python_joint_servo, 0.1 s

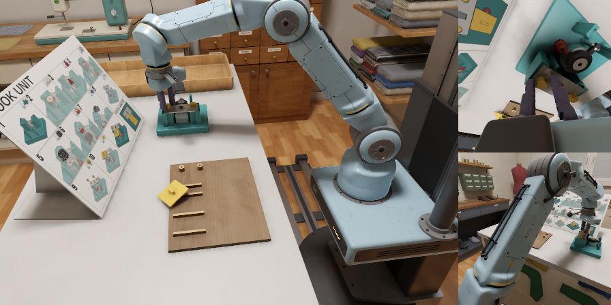R joints 11 34 -8 73 -21 88 2, 617 -151 87, 0 0 -100, -71 -70 0, 24. Torso joints 326. Camera 533 727 542, -8 -81 -59, -99 12 -3
arm.servo_j([0.185, 0.589, -0.136, 1.272, -0.371, 1.532, 0.027])
arm.gripper.move(0.024)
torso.move(0.326)

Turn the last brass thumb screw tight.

arm.servo_j([0.246, 0.571, -0.025, 1.300, -0.430, 1.512, -0.392])
